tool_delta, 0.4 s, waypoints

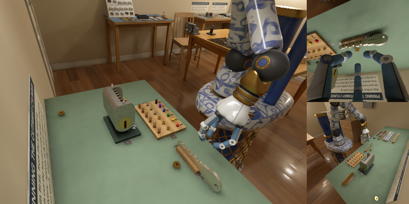R 202 383 370, -34 94 -6, -27 -16 -95, 33, tips 0 -25 146, 21 12 147, -21 12 147. Base. Camera 514, 4 58 82, 100 -7 0

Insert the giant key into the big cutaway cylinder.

R531545522527494546501t500500501i500500500m500500500 B500500500
